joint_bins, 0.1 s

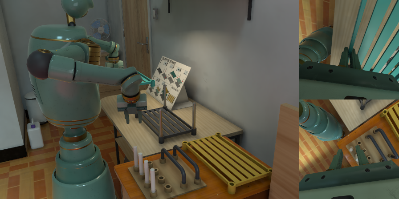R joints 86 137 -98 132 130 -79 -55, 160 -459 240, 16 33 -93, 90 -43 0, 38. L joints 83 68 -92 129 107 -98 -3, 359 283 190, 0 -1 -100, 100 -8 0, 8. Torso joints 343. Base. Camera -236 -1413 714, 41 84 -35, 89 -46 -5

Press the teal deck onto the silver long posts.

128 128 128 128 128 128 128 88 140 123 131 131 145 117 140 0 128 128 128 128
